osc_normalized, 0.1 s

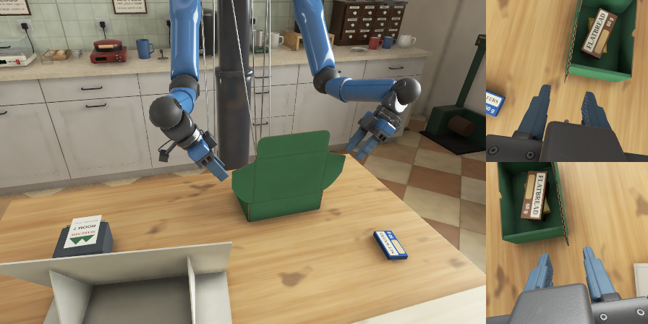R 576 -206 215, -1 57 -82, 100 2 0, 42. L 567 220 213, 1 -57 -82, -100 -3 0, 43. Base. Camera 1283 -341 683, -82 23 -52, 26 97 2

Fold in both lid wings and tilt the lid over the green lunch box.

[-0.002, 0.043, -0.025, 0.000, 0.000, 0.000, 0.19, 0.005, -0.045, -0.020, 0.000, 0.000, 0.000, 0.19, 0.000, 0.000, 0.000]
